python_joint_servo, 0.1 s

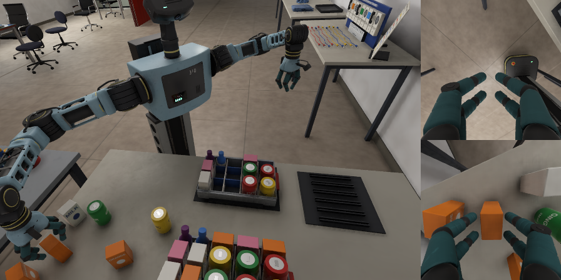R joints 110 114 -108 90 82 -91 -132, 263 -643 85, 0 0 -100, -33 94 0, 45, tips 19 -31 131, 19 31 131, -19 31 131, -19 -30 131. L joints 129 96 -105 123 -80 112 -67, 332 401 230, 0 0 -100, -10 -100 0, 14, tips 18 15 131, 19 -15 131, -19 -16 131, -19 15 131. Torso joints 673. Base. Camera 810 -420 703, -60 45 -66, 64 76 -6
right.servo_j([1.928, 1.986, -1.877, 1.563, 1.430, -1.591, -2.307])
right.gripper.move(0.045)
right.move_thumb(0.019, -0.031, 0.131)
right.move_index(0.019, 0.031, 0.131)
right.move_middle(-0.019, 0.031, 0.131)
right.move_ring(-0.019, -0.030, 0.131)
left.servo_j([2.247, 1.684, -1.835, 2.143, -1.403, 1.954, -1.168])
left.gripper.move(0.014)
left.move_thumb(0.018, 0.015, 0.131)
left.move_index(0.019, -0.015, 0.131)
left.move_middle(-0.019, -0.016, 0.131)
left.move_ring(-0.019, 0.015, 0.131)
torso.move(0.673)
base.move(0.000, 0.000, 0.000)

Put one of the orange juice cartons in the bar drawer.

right.servo_j([1.928, 1.986, -1.876, 1.563, 1.430, -1.592, -2.308])
right.gripper.move(0.038)
right.move_thumb(0.019, -0.026, 0.131)
right.move_index(0.019, 0.026, 0.131)
right.move_middle(-0.019, 0.026, 0.131)
right.move_ring(-0.019, -0.025, 0.131)
left.move_middle(-0.019, -0.015, 0.131)
